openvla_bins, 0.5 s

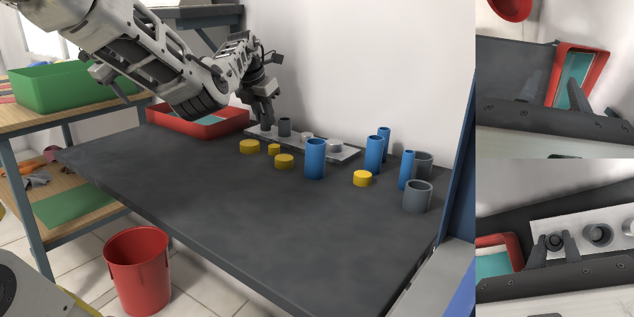R 73 -104 939, 31 72 62, 71 26 -65, 27. L -292 -181 996, 37 65 66, 60 -71 37, 45. Base. Camera 335, -4 -91 -41

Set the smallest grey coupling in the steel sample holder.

129 120 126 130 129 126 96 128 128 128 128 128 128 104 128 128 128
